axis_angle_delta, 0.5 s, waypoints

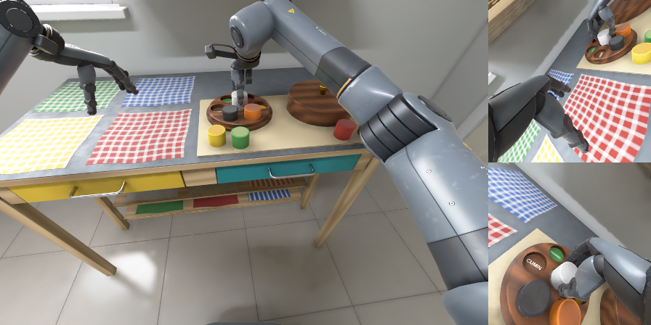R 722 14 857, 0 0 -100, 99 12 0, 43, tips 17 17 123, 26 76 125, 6 76 125, -13 42 57. L 601 331 906, 0 0 -100, -91 42 0, 96, tips 17 13 122, 29 -106 123, 6 -107 125, -18 -107 121. Base. Head 0 45. Camera 132 0 1146, 71 0 -71, 0 -100 0

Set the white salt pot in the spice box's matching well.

right position: 0.0 0.1 -1.3; gripper: 2.8; thumb: 0.1 1.5 -0.3; index: 0.0 -0.7 -0.1; middle: 0.0 -0.8 -0.2; ring: 0.0 -0.1 0.0
left position: 0.0 0.0 0.0
base: 0.0 0.0 0.0
head: 0.1 0.0
